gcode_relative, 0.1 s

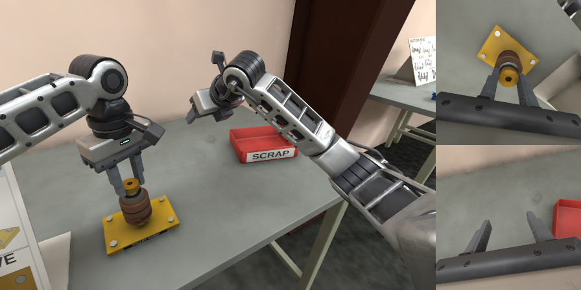R 581 -291 178, 74 3 -67, 4 -100 0, 66. L 482 -70 120, 0 0 -100, -37 93 0, 33. Base. Camera 116 -48 412, 72 -45 -53, -53 -85 0

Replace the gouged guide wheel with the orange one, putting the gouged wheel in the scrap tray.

T2 G91 G1 X0.1 Y0.3 Z1.3 A0.0 B0.0 C11.9 S0.2
